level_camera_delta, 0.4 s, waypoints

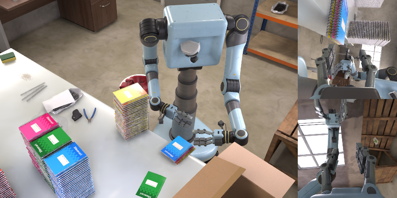R 216 1276 1191, 82 5 -57, -4 100 4, 44. L 224 1241 1052, -97 18 18, -17 -98 4, 61. Camera 2036, -1 68 73, 100 1 0

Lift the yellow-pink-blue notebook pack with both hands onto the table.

R500500500 L469500485500499500500
